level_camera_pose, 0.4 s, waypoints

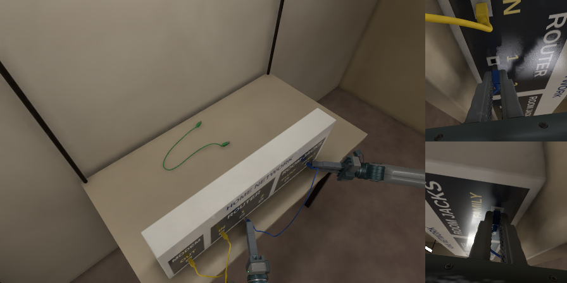R 431 947 627, -99 -1 13, -1 100 0, 12. L 132 945 360, -6 0 100, 0 -100 0, 12. Base. Camera 997, 0 78 63, 100 0 0
R608737407401499513499600500012 L533736340494500600500400500012 B500500500

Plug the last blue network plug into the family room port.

R607737408401500514500600500000 L533737340495500600500400500000
